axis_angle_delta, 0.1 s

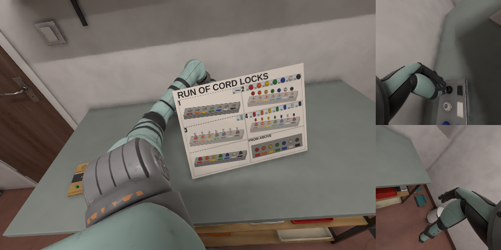R 428 -185 278, 0 0 -100, 100 0 0, 81, tips 13 -10 103, 18 89 104, 3 90 105. L 485 640 56, 0 -1 -100, -98 -22 0, 0, tips 13 -31 104, 20 -44 105, 5 -44 106. Base. Head 62 39. Camera 107 77 517, 26 68 -68, 88 -46 -13

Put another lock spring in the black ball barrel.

right thumb: 0.0 0.0 0.0; index: 0.0 0.0 0.0
left position: 0.1 0.0 -0.8; rotation: 0.59 -0.26 -0.76 0.7; thumb: 0.0 -0.2 -0.1; index: 0.0 0.1 0.0; middle: 0.0 0.1 -0.1
base: 0.0 0.0 0.0
head: -0.1 0.0
